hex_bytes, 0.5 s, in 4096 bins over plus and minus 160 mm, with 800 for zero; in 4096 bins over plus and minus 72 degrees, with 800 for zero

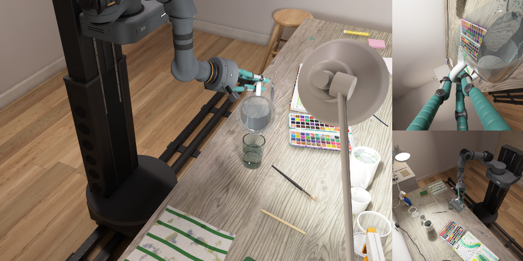R 210 698 1129, 82 41 40, -15 82 -55, 22. Base. Camera 1674, 0 62 78, 100 0 0

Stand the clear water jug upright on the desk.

8407F97D2831802835FF6800800800
